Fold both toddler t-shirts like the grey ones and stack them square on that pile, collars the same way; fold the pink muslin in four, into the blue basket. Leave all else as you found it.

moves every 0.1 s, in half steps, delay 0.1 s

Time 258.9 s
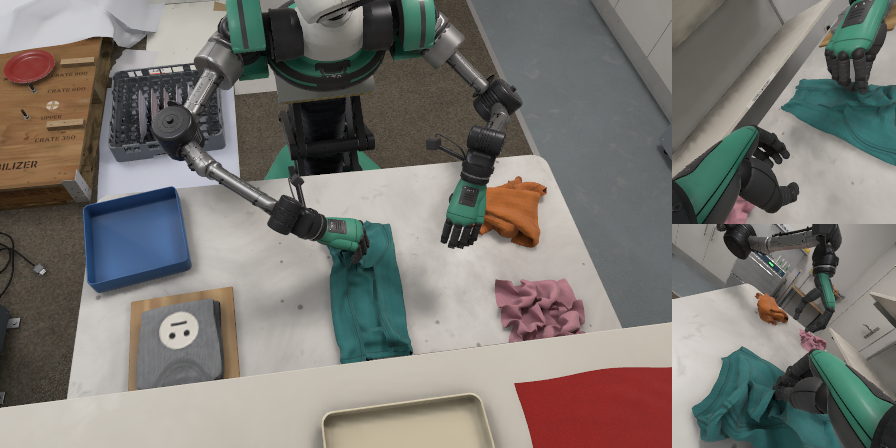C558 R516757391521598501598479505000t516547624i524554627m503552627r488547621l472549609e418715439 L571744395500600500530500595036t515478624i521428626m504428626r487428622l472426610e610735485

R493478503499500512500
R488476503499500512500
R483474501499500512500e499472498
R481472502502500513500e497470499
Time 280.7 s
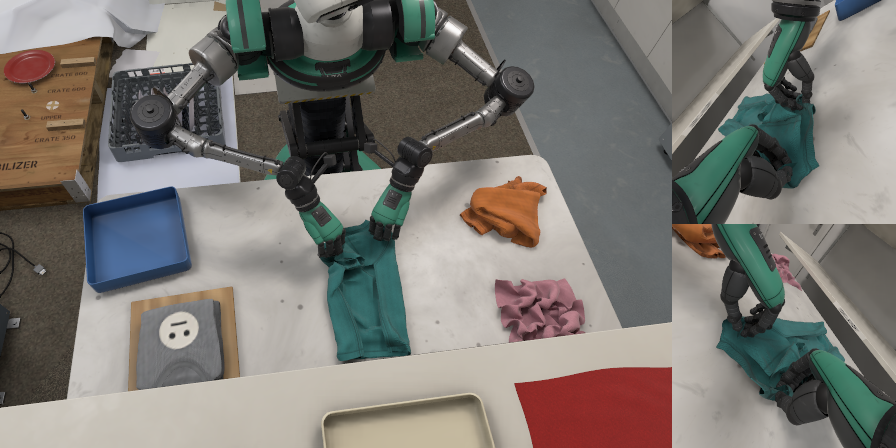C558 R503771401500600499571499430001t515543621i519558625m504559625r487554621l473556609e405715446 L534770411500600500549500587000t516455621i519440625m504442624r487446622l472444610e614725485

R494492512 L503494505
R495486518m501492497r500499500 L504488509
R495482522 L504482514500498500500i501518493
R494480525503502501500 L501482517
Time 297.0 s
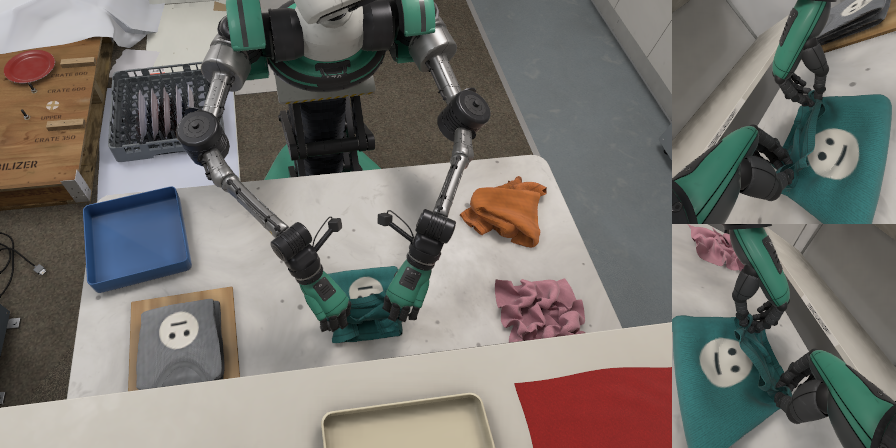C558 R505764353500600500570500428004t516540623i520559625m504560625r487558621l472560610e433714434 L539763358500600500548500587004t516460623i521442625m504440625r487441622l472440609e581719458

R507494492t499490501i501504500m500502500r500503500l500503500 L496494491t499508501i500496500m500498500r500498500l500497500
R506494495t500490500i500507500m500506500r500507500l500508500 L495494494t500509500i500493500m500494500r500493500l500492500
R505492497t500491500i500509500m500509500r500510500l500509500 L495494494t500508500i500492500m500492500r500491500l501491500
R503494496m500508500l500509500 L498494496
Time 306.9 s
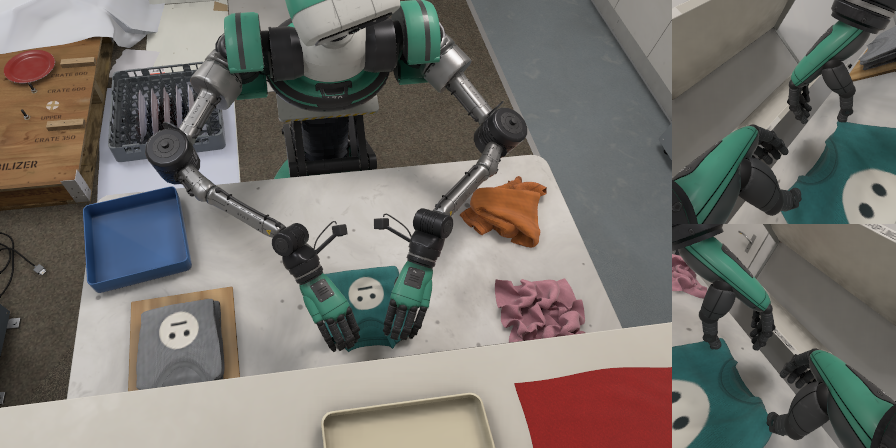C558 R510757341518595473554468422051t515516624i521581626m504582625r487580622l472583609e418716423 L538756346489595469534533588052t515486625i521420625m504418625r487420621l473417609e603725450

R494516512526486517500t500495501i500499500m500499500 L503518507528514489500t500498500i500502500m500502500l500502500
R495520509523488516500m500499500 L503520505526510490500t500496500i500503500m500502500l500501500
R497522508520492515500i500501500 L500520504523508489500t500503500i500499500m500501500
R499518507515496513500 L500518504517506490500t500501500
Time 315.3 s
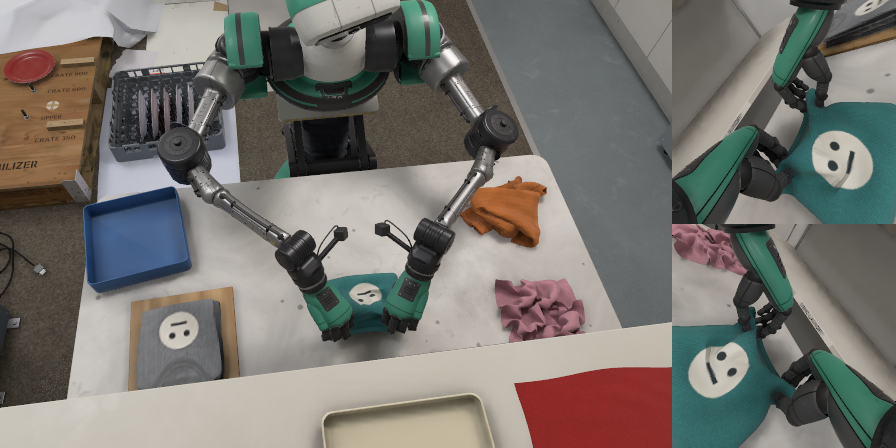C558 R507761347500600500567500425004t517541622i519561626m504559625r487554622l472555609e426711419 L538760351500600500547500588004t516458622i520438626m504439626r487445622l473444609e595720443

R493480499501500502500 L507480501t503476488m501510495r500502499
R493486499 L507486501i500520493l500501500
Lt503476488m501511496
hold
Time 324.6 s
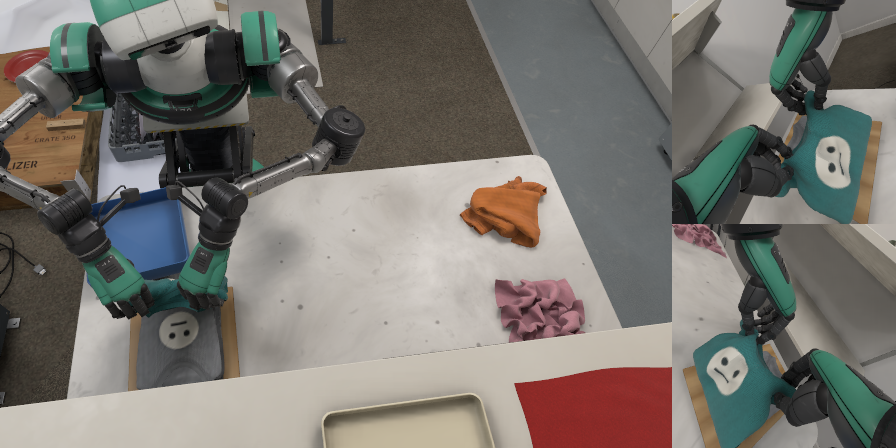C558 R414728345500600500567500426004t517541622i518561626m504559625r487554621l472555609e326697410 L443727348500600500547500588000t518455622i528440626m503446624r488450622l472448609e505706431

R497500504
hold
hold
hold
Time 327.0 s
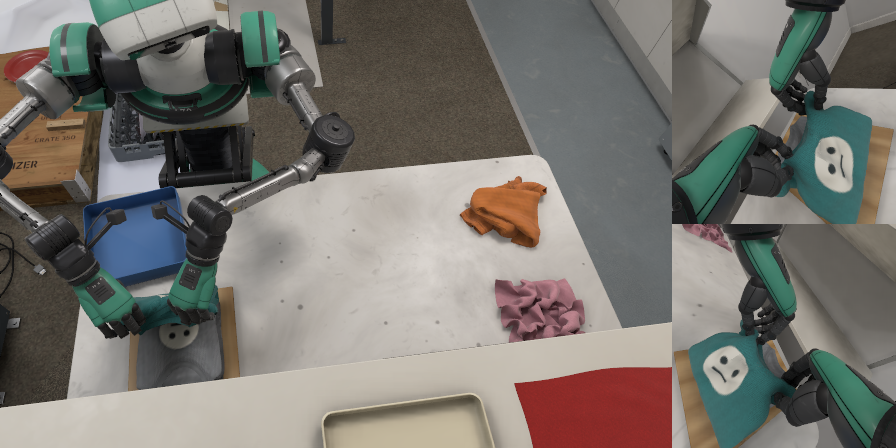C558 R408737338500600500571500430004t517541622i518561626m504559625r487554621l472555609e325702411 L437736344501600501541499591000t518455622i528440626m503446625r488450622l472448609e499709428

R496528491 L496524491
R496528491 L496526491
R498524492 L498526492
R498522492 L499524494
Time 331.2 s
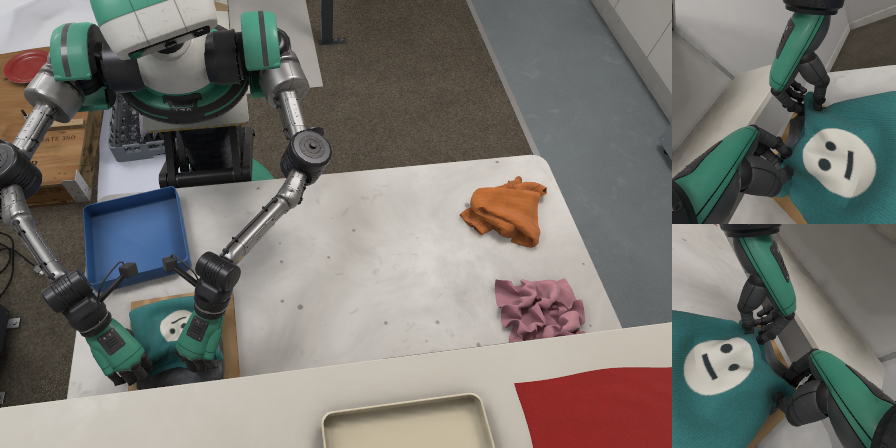C558 R409758323500600500569500428004t517541622i518561626m504559625r487554621l472555609e337710406 L438756328500600500544500590000t517455622i528440626m503446625r488450622l472448609e487716424

R503500496t498493502i502499499m500502500l499508500 L496500495t498507501i495505498m501497500r500493500l500493500
R503500496t497485502i500506499m500508500r501508500l500509500 L496500495t498515503i497498499m501490501r500490500l500490500
R504500498t497490502i500502500m500503500l500505500 L496500495t499511502i497500499m500495501r500496500l501495500
R504498498t498487501i500508500m500506500r500507500l501508500 L494498496t499514501i498493499m500492500r500492500l500493500
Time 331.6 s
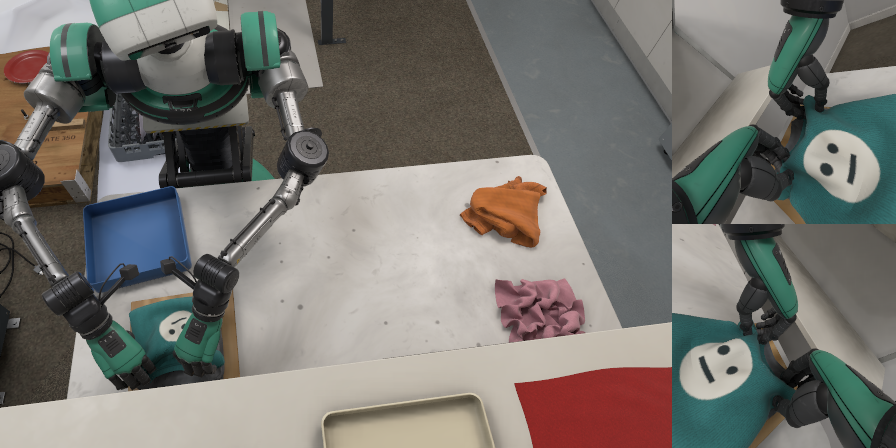C558 R410757322500600500569500428013t516534624i521562625m504563625r487561621l472563610e339710406 L438755326500600500544500590005t515462623i522441626m504442625r488442621l472441609e485715423

R504496498t500495500i500502500m500501500r500504500l500504500 L495496498t500508501i500498500m500499500r500497500l500497500
R500494500t501493500i500507500m500507500r500508500l500509500 L496494500t500512500i500493500m500494500r500492500l500493500
R499492503t501491500i500510500m500511500r500511500l500512500 L496492500t501515499i501490500m500490500r500490500l501490500
R499494503t500491500i500511500m500512500r500511500l500512500 Li500485500m500486500r500486500l500486500
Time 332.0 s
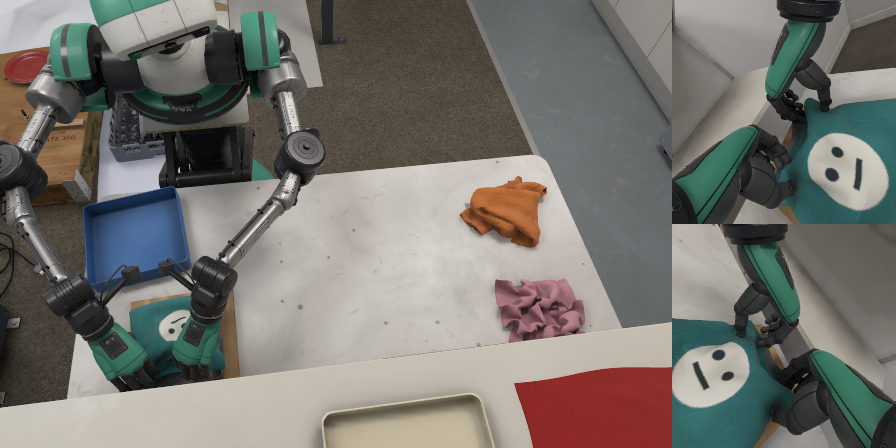C558 R411756321500600500569500428029t515524624i521568625m504568625r488568622l472570610e340710406 L437755325500600500544500590024t515475625i521436625m504436625r487436621l472434609e484715423

Rt500493500r500508500 Lt500507500m500488500r500489500l500488500
Rm500503500 L499500503r500493500l500492500
hold
Lt500499500
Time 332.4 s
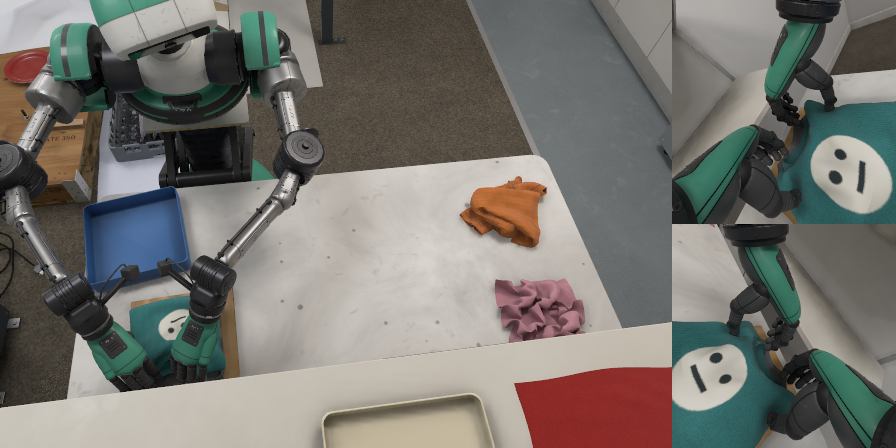C558 R411756321500600500569500428049t515515624i521579625m504579625r488579622l472582610e340709406 L437754325500600500544500590050t515487624i521421625m504421625r487422621l472419609e483714423

R497496504 L500496504e504494500
R495490504 L500490504
R492480506 L503482505500498500500
R489474505500502500500 L505476506
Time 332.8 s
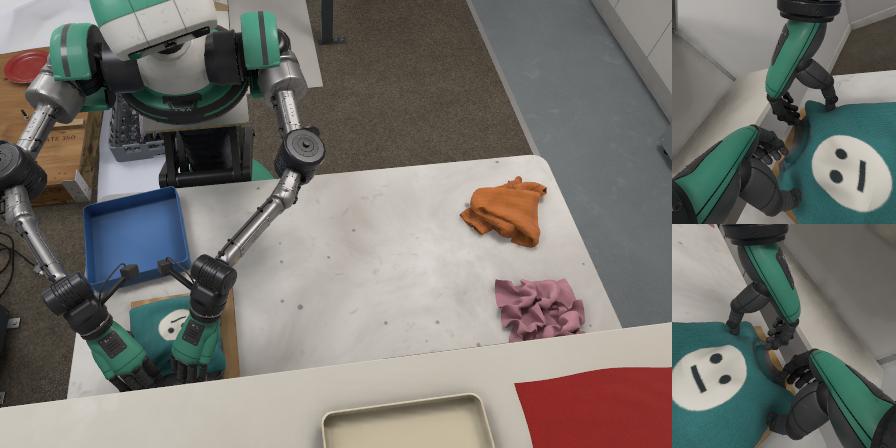C558 R411755321500600500569500428050t515514624i521579625m504579625r488580622l472582610e340709406 L437753325500600500544500590050t515486624i521421625m504421625r487421621l473418609e484713423

R487470506 L509470509498498501500
R484470508500502500500 L511470510
R480470509500504500500 L516470510500496500500
R477472508500506500500e500480500 L517472512502494499500
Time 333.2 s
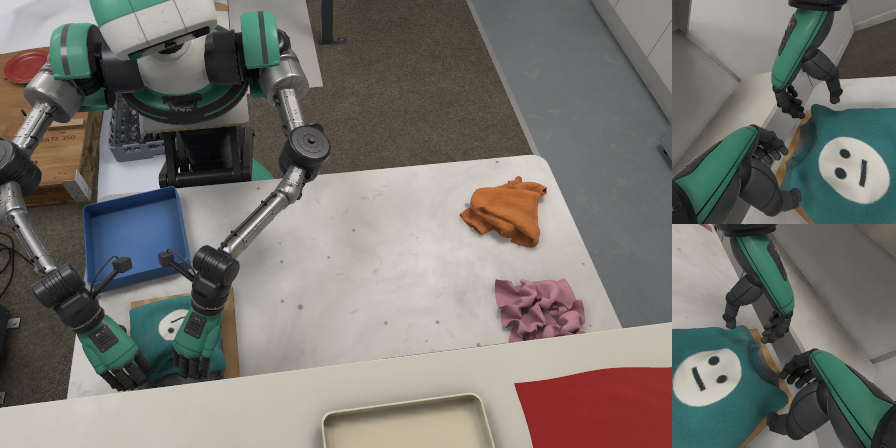C558 R409748321500600500568500427050t515514624i521579625m504579625r488580622l472582610e338707406 L439747326500600499543501590050t515486624i521421625m504421625r487421621l473418609e487711423

R475474508500506500500 L518474514502494499500
R473474508500504500500 L520474515500494500500
R471478509500504500500 L522478514500494500500
R474482510502504499500 L519482513500496500500
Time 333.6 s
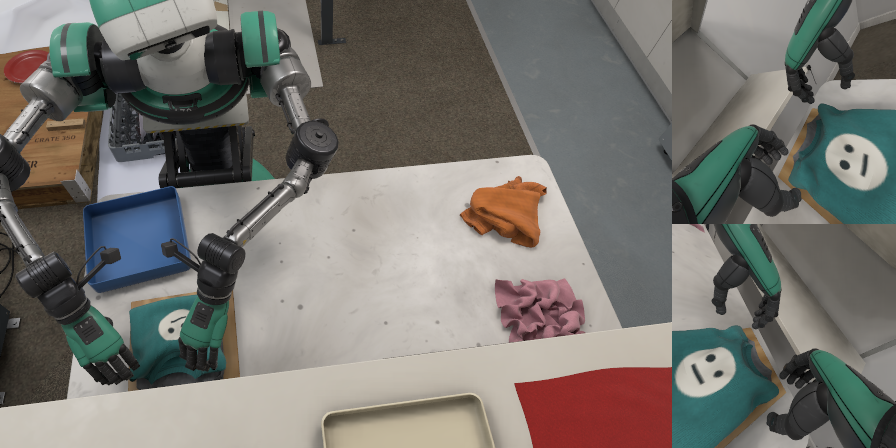C558 R404742322500600499565500424050t515514624i521579625m504579625r488580622l472582610e333703407 L444741329500600500539500592050t515486624i521421625m504421625r487421621l473418609e492709425

R477488508502504499500 L514490511
R485494505 L509494509500498500500
R491498504500502500500
L499500503
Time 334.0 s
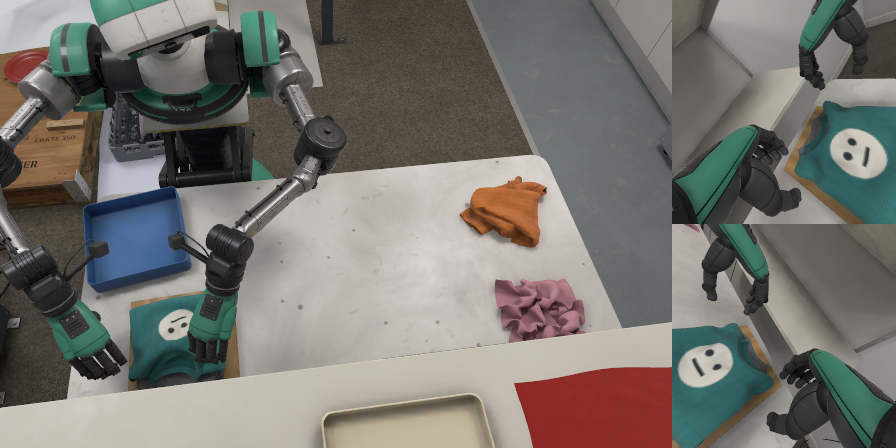C558 R400739324500600500563500423050t515514624i521579625m504579625r488580622l472582610e330702408 L448738331500600499536501593050t515486624i521421625m504421625r487421621l473418609e495708426

hold
hold
Li500499500
Lt516495501i501489500m500496501r500499500
Lt542471493i502468495m500480502r499487501l499497499
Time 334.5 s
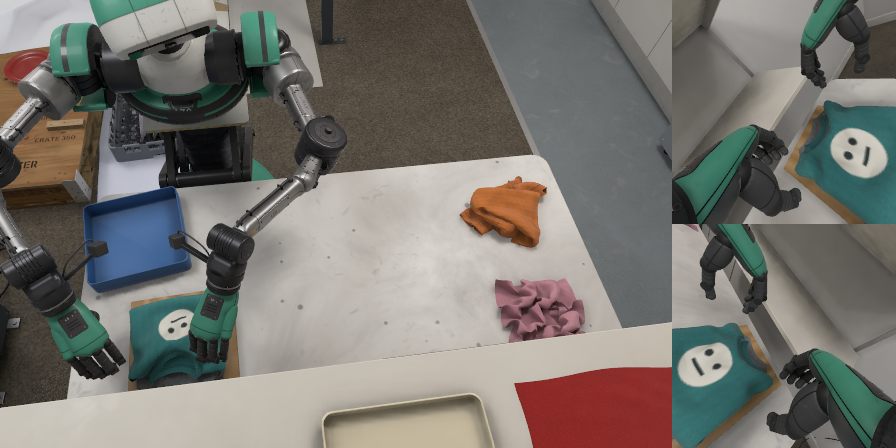C558 R399739324500600500563500422050t515514624i521579625m504579625r488580622l472582610e330702409 L448737331500600500536501593050t515486624i521420625m504420625r487421621l473418609e495708426

Lt553449478i504453485m500457497r498464496l495485495
Lt538432460i505450474m500439482r496446484l491473488
Lt499432454i504469480m500452480r496454480l490468482
Lt485455467i502485487r498475485l492475482
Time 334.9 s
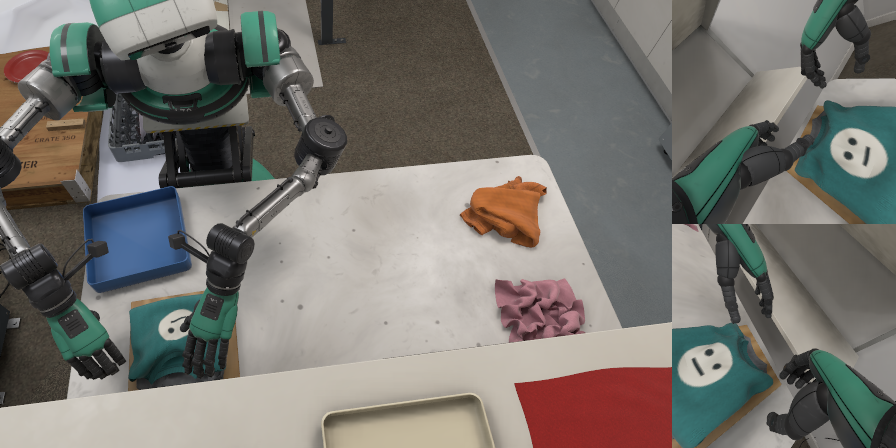C558 R399739324500600500563500422050t515514624i521579625m504579625r488580622l472582610e330702409 L448738331500600500536501593047t574429597i525367607m504367618r484376614l466398602e495708426

Lt486480486i501494493m500490491r499490491l496487488
Lt493495497m500493493r499493493l498494493
R495500503t500504500i500497500m500497500r500497500l500499500 Lt497499500l499497497
R489498505t500505500i500495500m500495500r500495500l500497500 L497502508498498501500i500499499l500498498
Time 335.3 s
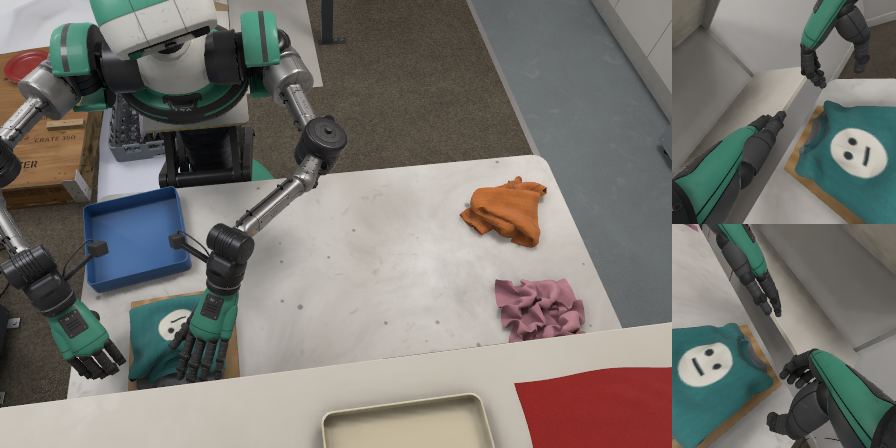C558 R399739324500600500563500422050t515514624i521579625m504579625r488580622l472582610e330702409 L448738331500600500536501593029t557397574i527357597m504349604r482357600l460379586e495708426

R482496509499504498500t500504500i500499500m500499500l500495500 L497506512496498502500
R470490516499506498500t501511498i500495499m500498499 L496510520492496502500
R459486522500508500500t500502500i500499500m500499500 L494512525488494503500
R452484525500510500500t500508499i500495500m500497500 L491516528486492504500e541518525
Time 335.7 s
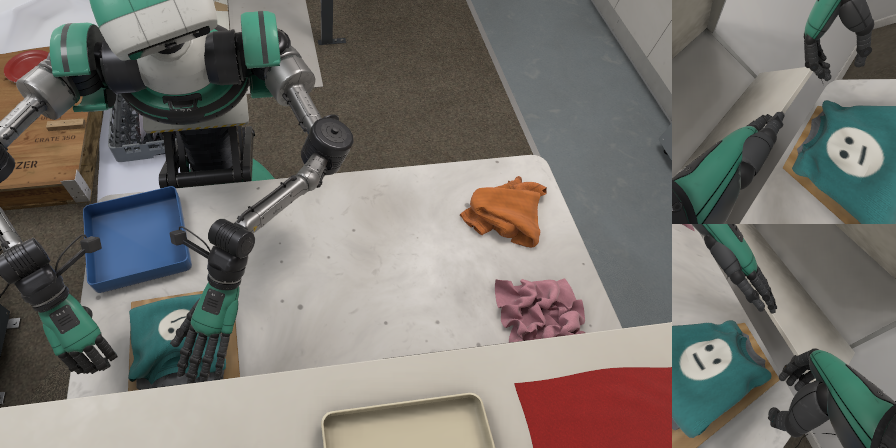C558 R395737326500600500560500420038t515523624i521574625m504576625r488575622l472577610e326702410 L447739333498600495534505594029t555396574i527357597m504347602r482356598l460377585e499710428

R448484527500510500500t500498501i500501501m500501501 L489522527485492505500e539518526
R446484530500510500500t500496500m500499500 L486524527485492505500
R447486532500512500500 L484528527485492505500
R449488533500512500500m500499500 L483528524484492503500
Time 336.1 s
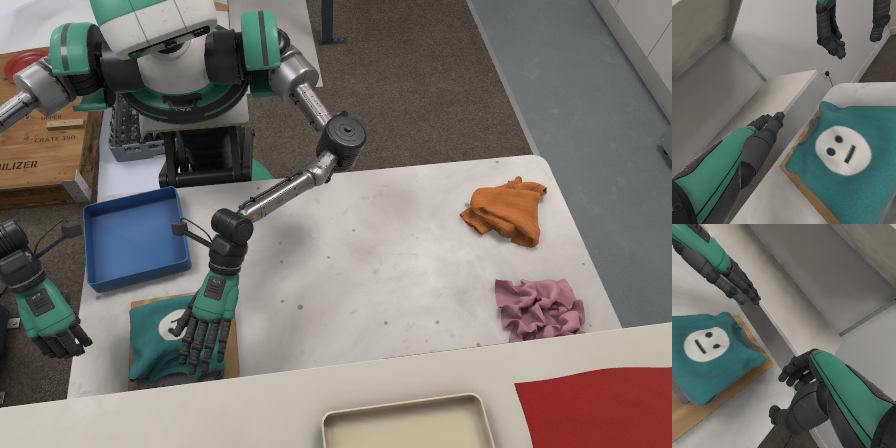C558 R384733331500600499554499416038t515521624i521574626m504575625r488575622l472577610e316701416 L445743338496598483527518595029t555396574i527357597m504347602r482356598l460377585e506714433

R450490535500510500500e471490523 L483530521484492503500
R450492535502510499500e472490524 L482530518485492505500
R451494537502512499500 L481532516485492505500
R452494538500512500500 L480534514484492503500
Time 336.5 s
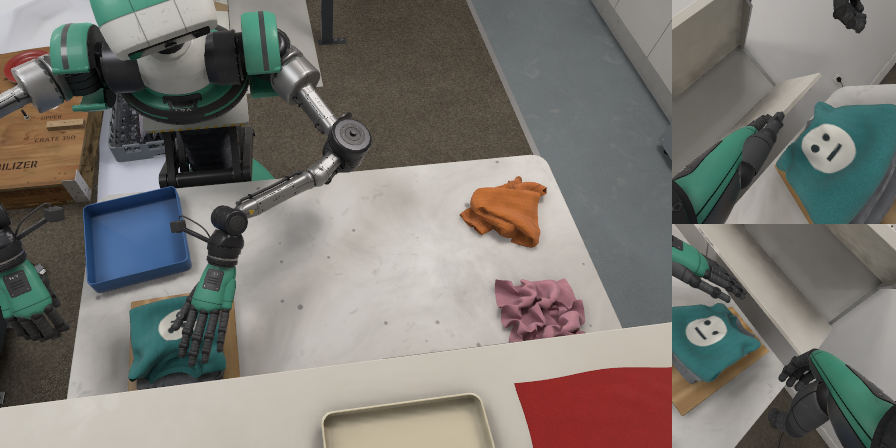C558 R372731339500600499545499411041t515519624i521574626m504574625r488575622l472577610e304700425 L441750342494595469520532593029t555396574i527357597m504347602r482356598l460377585e510722438

R453494540500510500500 L477536513484492503500
R453496542502510499500 L474538510484490503500
R454498544502512499500 L471542509486490502500
R458500542501510502500 L472540507486492502500
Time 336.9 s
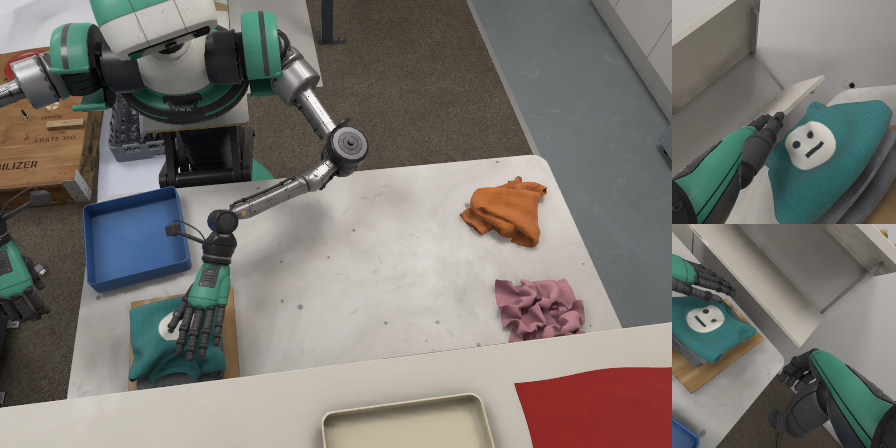C558 R364729347501600499538499408041t515519624i521574626m504574625r488575622l472577610e298700432 L437757343494591459513542590029t555396574i527357597m504347602r482356598l460377585e509728439

R464500537501508502500 L473536504487494502500e486528504
R473500528502506499500 L479528503491494500500e488518503
R482500518502504499500 L486520502494496501500
R489502510 L490512502496498500500
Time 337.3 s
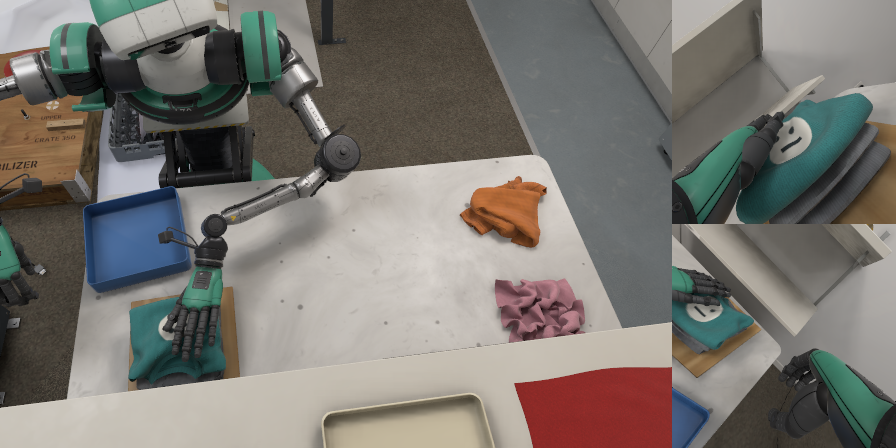C558 R357729353500600499533499406041t515519624i521574626m504574625r488575622l472577610e292701440 L432763343495587451508549587029t555396574i527357597m504347602r482356598l460377585e505735440

R495504504
L498500501
hold
hold
hold
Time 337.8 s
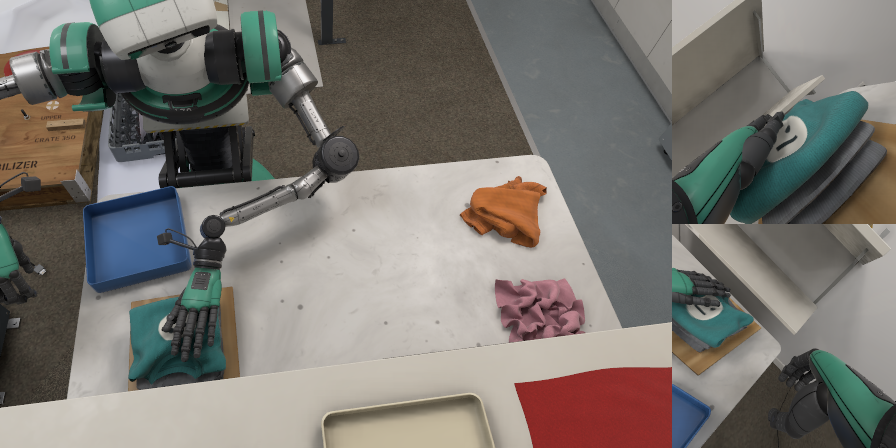C558 R357729354500600500533500405041t515519624i521574626m504574625r488575622l472577610e292701441 L432764343496587450508550586029t555396574i527357597m504347602r482356598l460377585e504736440

L498502501
L498504501
L496508502
L496510502
L499512503
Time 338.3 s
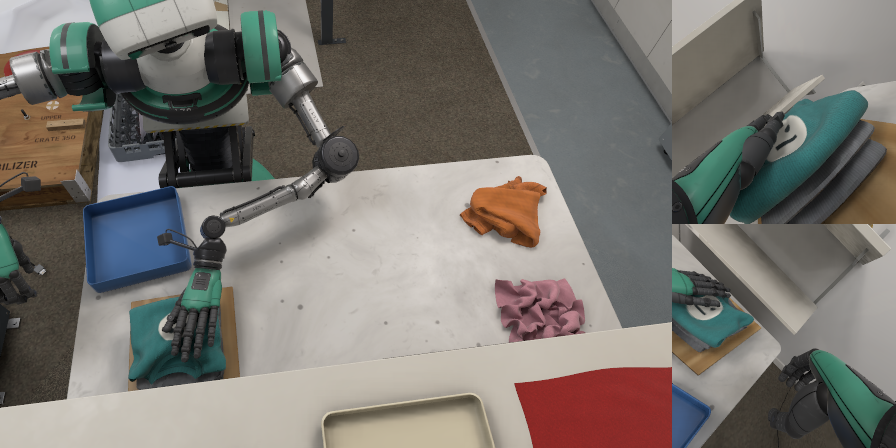C558 R357729354500600500533500405041t515519624i521574626m504574625r488575622l472577610e292701441 L432765343496587450508550586029t555396574i527357597m504347602r482356598l460377585e504736440

L499514503
L498514501
L498512501
L498512501
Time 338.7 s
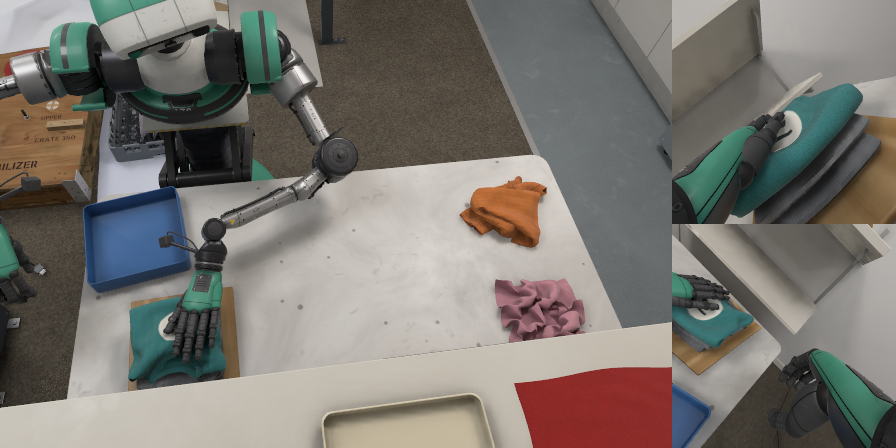C558 R357729354500600500533500405041t515519624i521574626m504574625r488575622l472577610e292701441 L432768343496587450508550586029t555396574i527357597m504347602r482356598l460377585e504737441

L498512501
L496512502
L496512502
L498512501
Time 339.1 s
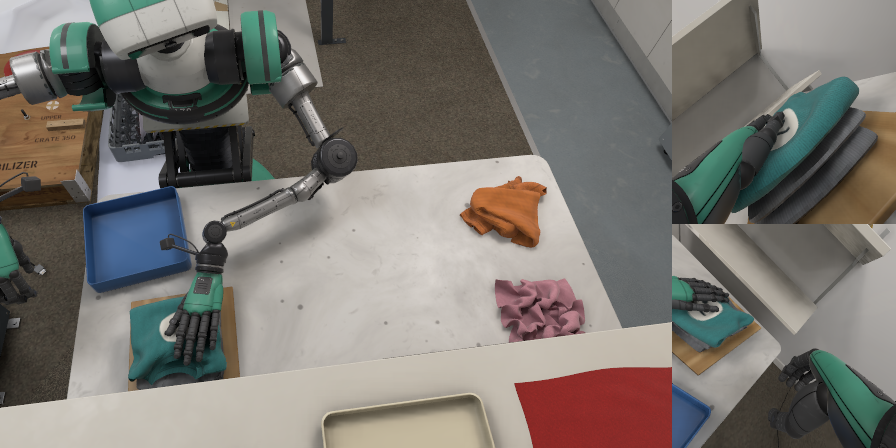C558 R357729354500600500533500405041t515519624i521574626m504574625r488575622l472577610e292701441 L432770343496587450508550586029t555396574i527357597m504347602r482356598l460377585e503738441

L498512501
L499514503
L499514503
L500514500500500500500
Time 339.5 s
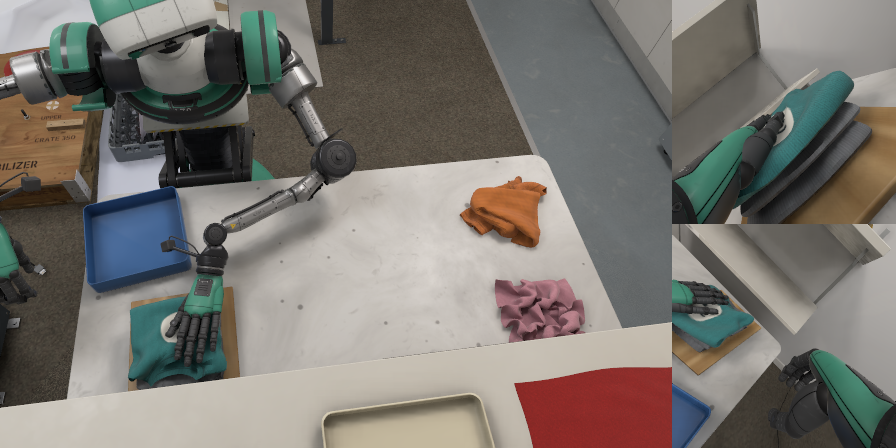C558 R357729354500600500533500405041t515519624i521574626m504574625r488575622l472577610e292701441 L432772343496587450508550586029t555396574i527357597m504347602r482356598l460377585e503740441

L498514501
L498516501
L498518501
L498520501
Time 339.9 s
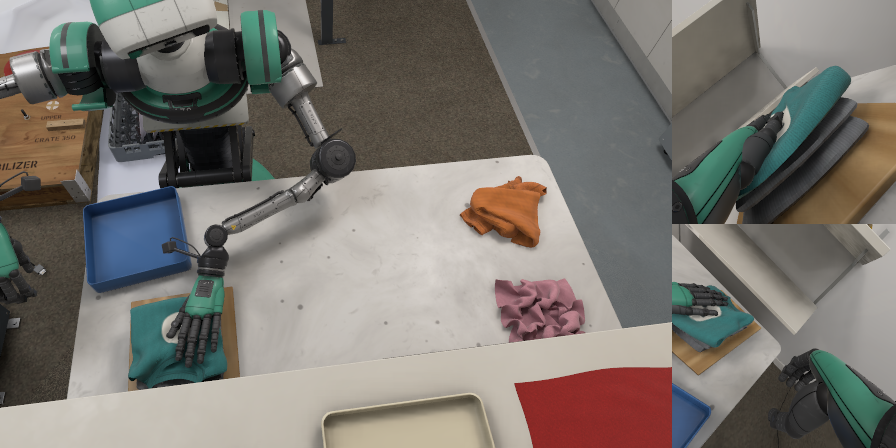C558 R357729354500600500533500405041t515519624i521574626m504574625r488575622l472577610e292700441 L432774343495587450508550586029t555396574i527356596m504347602r482355597l460377585e502740442

L500520500r501500500
L500502500t501500501
hold
hold
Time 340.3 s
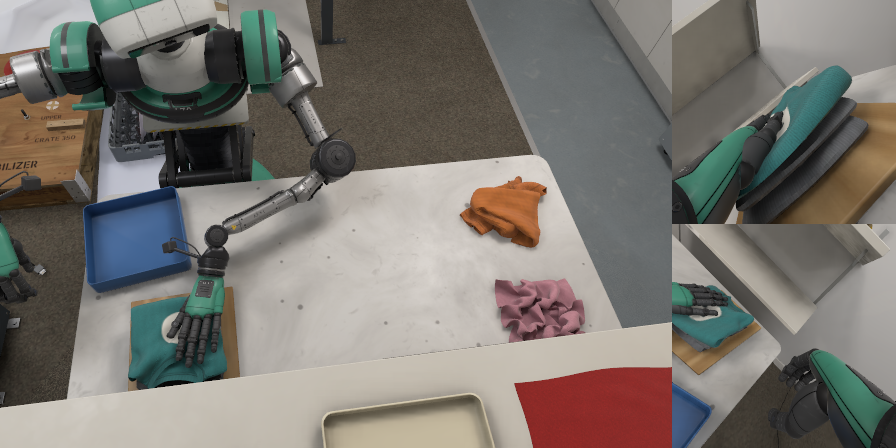C558 R357729354500600500533500405041t515519624i521574626m504574625r488575622l472577610e292701441 L432774343495587451508549587029t555396574i527356596m504347602r483355597l460377585e502740442

Li500500501
Lt496499500
Lt497499500i500501501
L498506501t501500500
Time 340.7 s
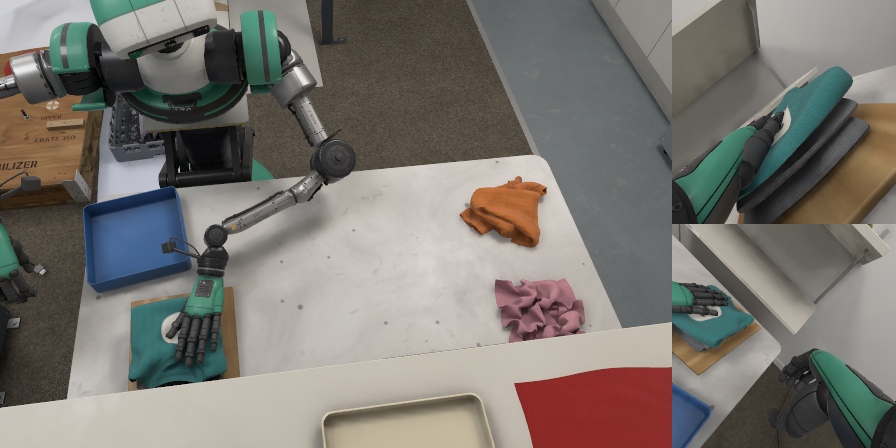C558 R357729354500600500533500405041t515519624i521574626m504574625r488575622l472577610e292701441 L432774343495587450508550586030t555396574i527356596m504347602r483355597l460377585e502740442

hold
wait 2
Lt498499500
Lt497499501
hold
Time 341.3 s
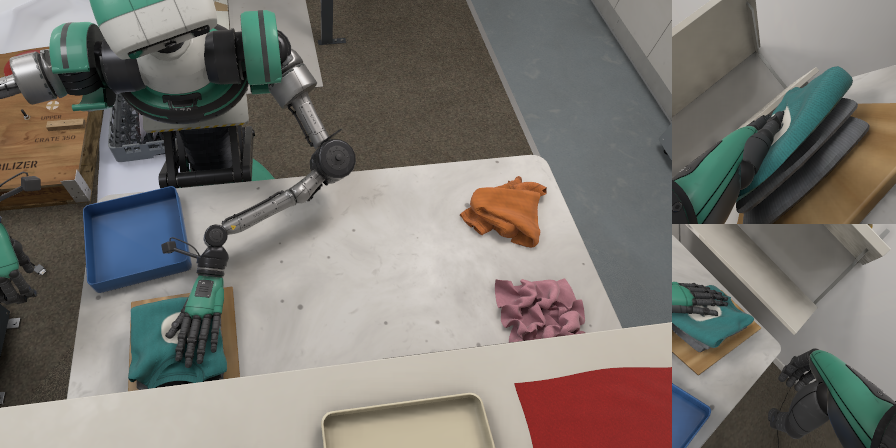C558 R357729354500600500533500405041t515519624i521574626m504574625r488575622l472577610e292701441 L432774343495587450508550586029t555396575i527357597m504347602r483355597l460377585e502740442

hold
Lt502501500
hold
hold
hold
Lr499500500
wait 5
Lt500499500i500499500
hold
hold
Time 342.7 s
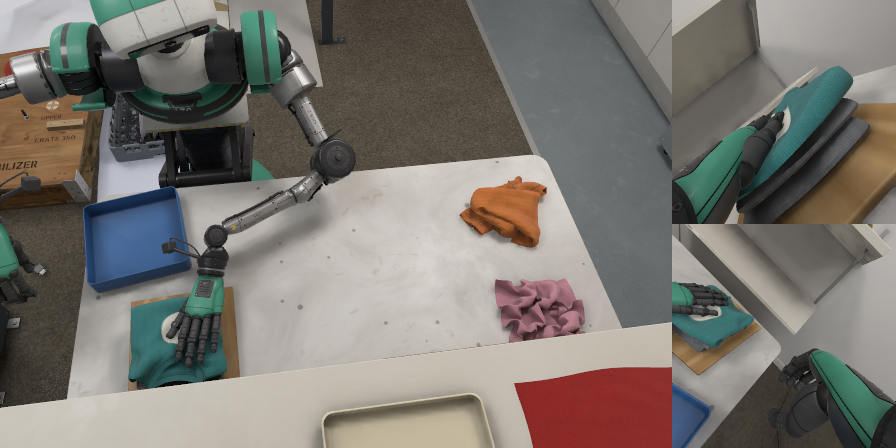C558 R357729354500600500533500405041t515519624i521574626m504574625r488575622l472577610e292701441 L432774343495587450508550586030t556396574i527356596m504347602r482355597l460377585e502740442

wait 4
Li500501501
hold
Li500501500
hold
hold
hold
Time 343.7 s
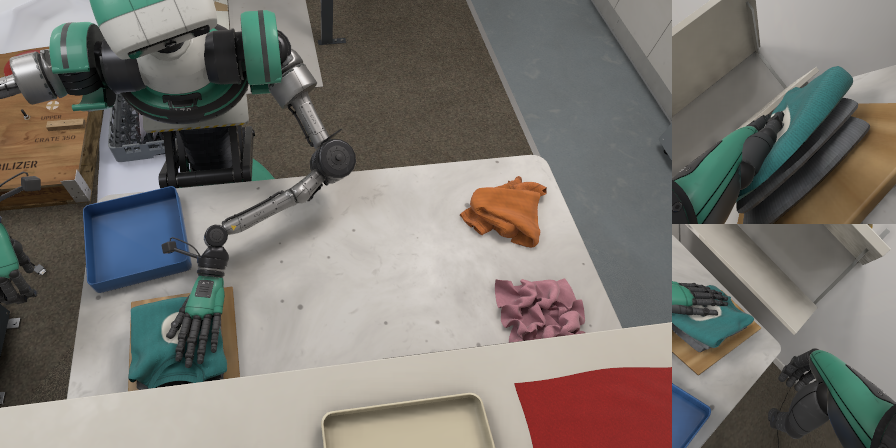C558 R357729354500600500533500405041t515519624i521574626m504574625r488575622l472577610e292701441 L432774343495587450508550586029t555396574i527357597m504347602r482355597l460377585e502740442

L498498501t499500500
L496490502
L494478501t498500501
L491466500t497500501
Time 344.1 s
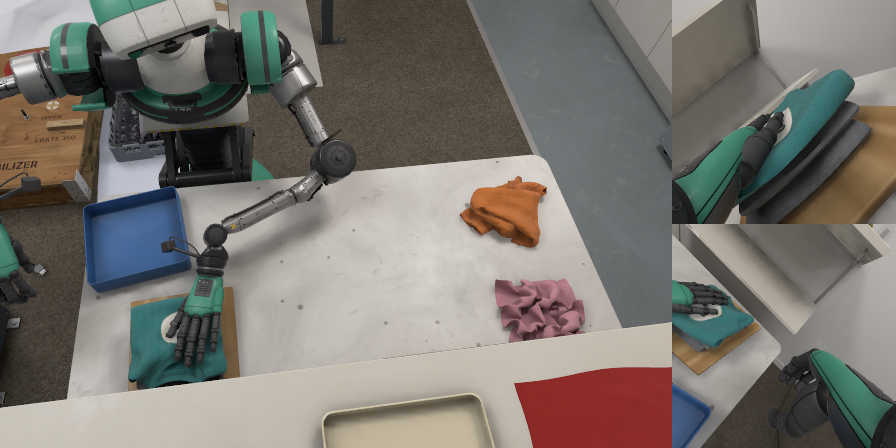C558 R357729354500600500533500405041t515519624i521574626m504574625r488575622l472577610e292701441 L432772343495587451508550587029t555396574i527357596m504347602r482355597l460377585e503740442

L487466500499502498500t499499501
L479472499499504498500t501500500
L470480497500506500500
L459484493500506500500t502500499e484490485
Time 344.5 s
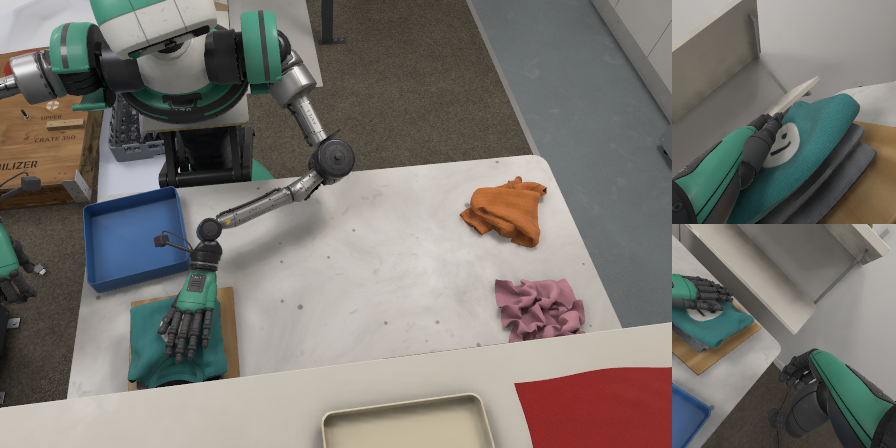C558 R357729354500600500533500405041t515519624i521574626m504574625r488575622l472577610e292701441 L429765342495587450510550586029t554396575i527357596m504347602r482355597l460377585e502738440

L452488492498506501500e478490482
L450494493500508500500t501500500
L453500494500508500500
L455502495500508500500
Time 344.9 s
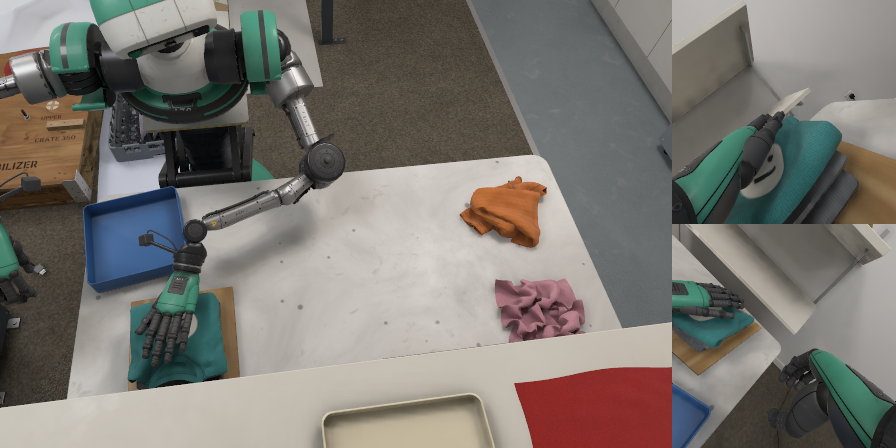C558 R357729354500600500533500405041t515519624i521574626m504574625r488575622l472577610e292700441 L419763340492587451514550586029t556396574i527357596m504347602r482355597l460377585e496736435

L460506495500508500500t501500500
L464508495498508501500
L472508498498506501500
L482508500500504500500
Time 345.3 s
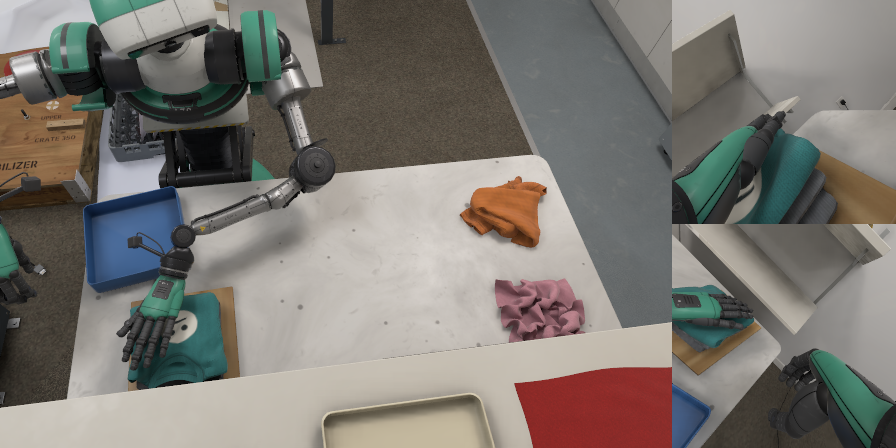C558 R357729354500600500533500405041t515519624i521574626m504574625r488575622l472577610e292700441 L411764339489587451519550584030t557397574i527357596m504347602r482355597l460377585e490737433

L489504501t498499500
L496502500
hold
Lt500501500
Lt501501500
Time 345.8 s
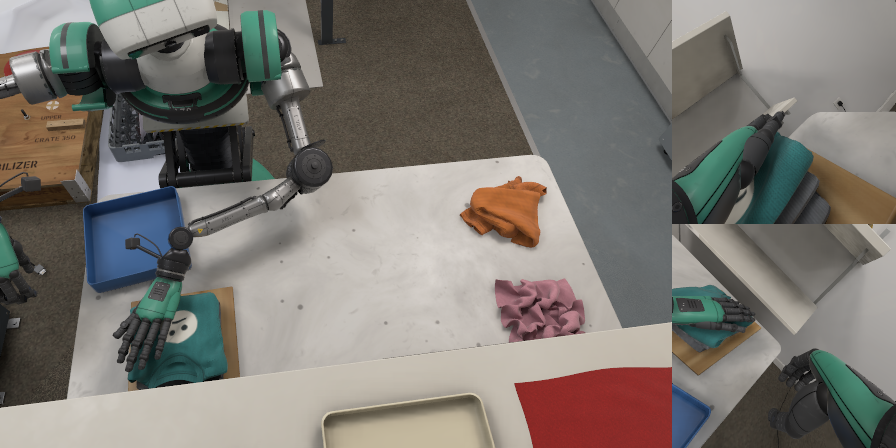C558 R357729354500600500533500405041t515519624i521574626m504574625r488575622l472577610e292700441 L409765338488587452520550584029t556396574i527357596m504347602r482355597l460377585e489737432

L499504503t500501500
L498506501t500499500
L498508501
L496512502
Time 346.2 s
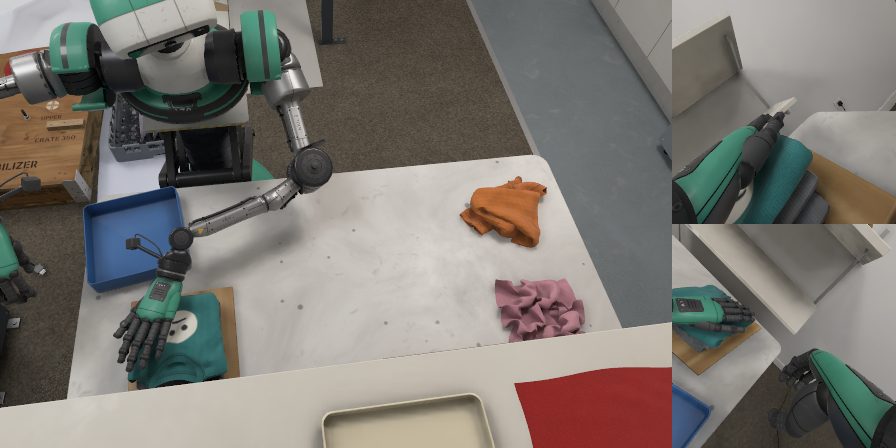C558 R357729354500600500533500405041t515519624i521574626m504574625r488575622l472577610e292700441 L409765338488587451520550584030t556397574i527357596m504347602r482355597l460377585e489737432

L496514502
L496512502
L496512502
L496512502e505498502
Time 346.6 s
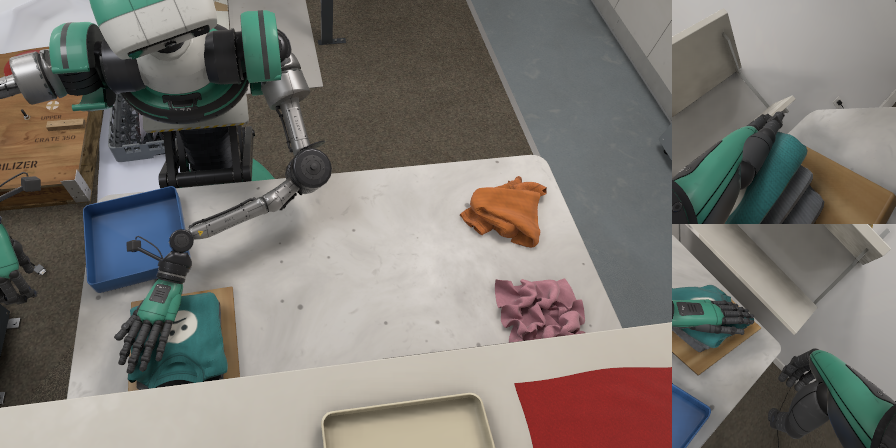C558 R357729354500600500533500405041t515519624i521574626m504574625r488575622l472577610e292700441 L409768338488587452520550584029t555396574i527357596m504347602r482355597l460377585e488738433

L498512501e505498502
L498512501e505502502
L497514504
L496514502
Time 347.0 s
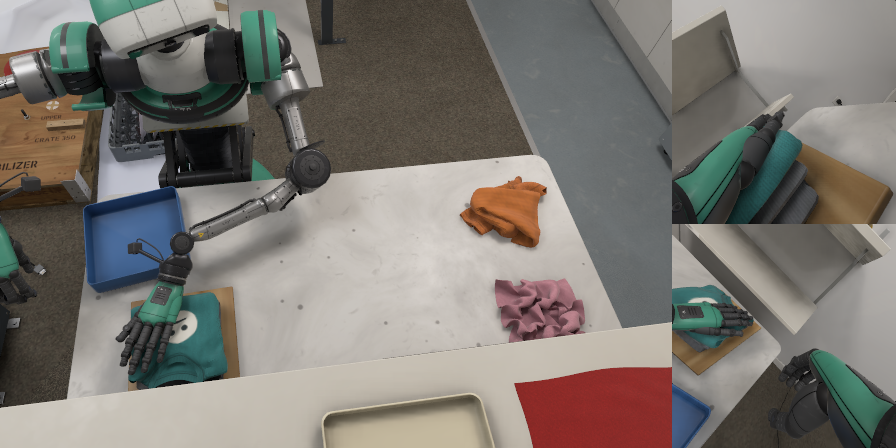C558 R357729354500600500533500405041t515519624i521574626m504574625r488575622l472577610e292700441 L409770338488587451520550584029t555396574i527357596m504347602r482355597l460377585e488739433

L498512501
L496512502
L496514502
L496516502t500500501
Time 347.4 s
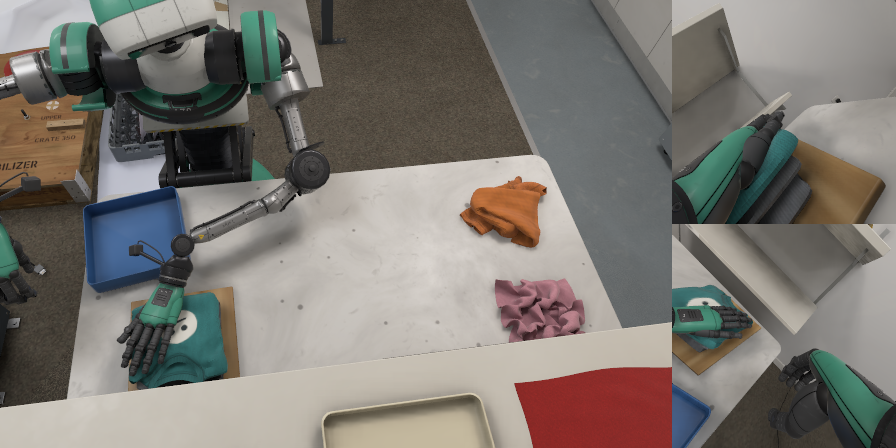C558 R357729354500600500533500405041t515519624i521574626m504574625r488575622l472577610e292700441 L408773338488587451520550584029t555396574i527357596m504347602r482355597l460377585e487740433

L498514501
L498512501499498498500t500501501r501500501
Lt500501501
L500512500500500500500t500500501
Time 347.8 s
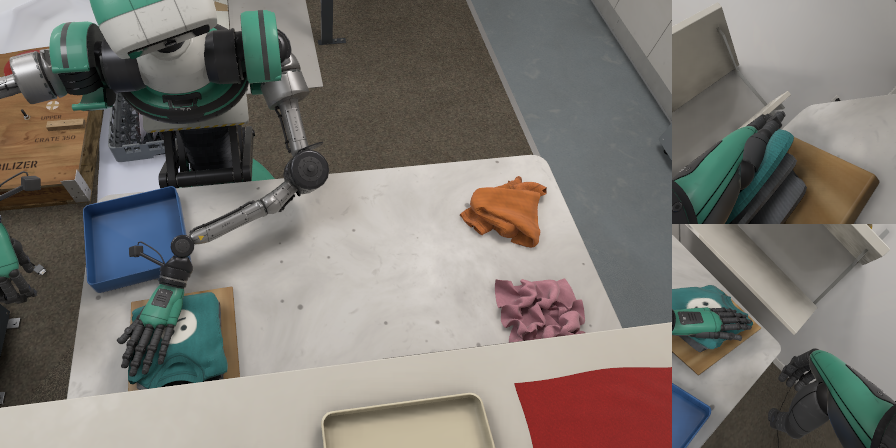C558 R357729354500600500533500405041t515519624i521574626m504574625r488575622l472577610e292700441 L408774338489586451520550584030t556396574i527357596m504347602r482354597l460377585e486741433

Lt499499500m501500500
Lr500501501
Lt501500500r500501500
Lt499500500
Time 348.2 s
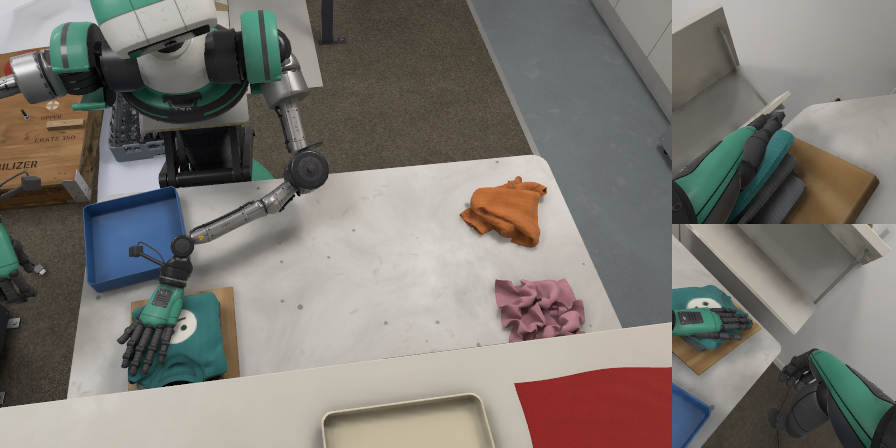C558 R357729354500600500533500405041t515519624i521574626m504574625r488575622l472577610e292701441 L408774338488586451520550584029t556396575i527357596m505347602r483355597l460377585e487741433

L500506500
L500496500t497499500l499500500
L503478501t499500500r499500500
L504460503t499500500
